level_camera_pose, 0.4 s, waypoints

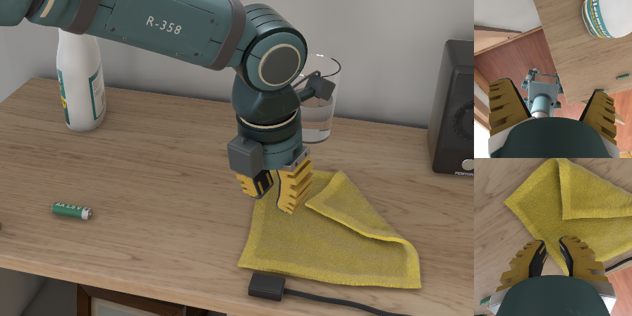R 47 446 611, 10 99 14, 79 0 -61, 22. L -398 292 836, 0 100 0, 74 0 -67, 87. Camera 1292, 0 55 84, 100 -1 0
R512612403510599514579500439022 L401573459500600500574500433087

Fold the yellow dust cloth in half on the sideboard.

R512619403510598514579500439020
